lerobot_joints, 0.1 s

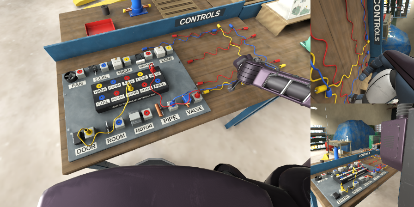R joints 63 68 -87 105 13 -63 34, 529 -390 130, 19 -69 -70, 97 26 0, 16, tips 13 19 104, 13 59 105, 5 37 62, -8 34 56, -18 33 50. Torso joints 726. Base. Head 0 62. Camera 115 -3 607, 47 0 -88, 0 -100 0
{"j1.pos": 63.1, "j2.pos": 67.7, "j3.pos": -86.8, "j4.pos": 105.5, "j5.pos": 13.3, "j6.pos": -62.5, "j7.pos": 34.3, "grip.pos": 20, "thumb_x.pos": 12.6, "thumb_y.pos": 19.2, "thumb_z.pos": 104.4, "index_x.pos": 12.7, "index_y.pos": 59.4, "index_z.pos": 105.1, "middle_x.pos": 5.2, "middle_y.pos": 36.6, "middle_z.pos": 62.0, "ring_x.pos": -8.1, "ring_y.pos": 34.1, "ring_z.pos": 55.7, "little_x.pos": -17.9, "little_y.pos": 32.7, "little_z.pos": 50.0, "t1.pos": 725.6, "forward.pos": 0.0, "left.pos": 0.0, "turn_left.pos": 0.0, "pan.pos": 0.0, "tilt.pos": 62.1}

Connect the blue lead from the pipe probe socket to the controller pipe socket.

{"j1.pos": 62.6, "j2.pos": 67.5, "j3.pos": -86.8, "j4.pos": 102.9, "j5.pos": 13.0, "j6.pos": -60.2, "j7.pos": 34.2, "grip.pos": 21, "thumb_x.pos": 12.6, "thumb_y.pos": 19.3, "thumb_z.pos": 104.4, "index_x.pos": 12.7, "index_y.pos": 58.9, "index_z.pos": 105.0, "middle_x.pos": 5.1, "middle_y.pos": 37.0, "middle_z.pos": 61.5, "ring_x.pos": -8.1, "ring_y.pos": 34.2, "ring_z.pos": 55.8, "little_x.pos": -17.8, "little_y.pos": 32.7, "little_z.pos": 50.0, "t1.pos": 725.5, "forward.pos": 0.0, "left.pos": 0.0, "turn_left.pos": 0.0, "pan.pos": 0.1, "tilt.pos": 62.0}
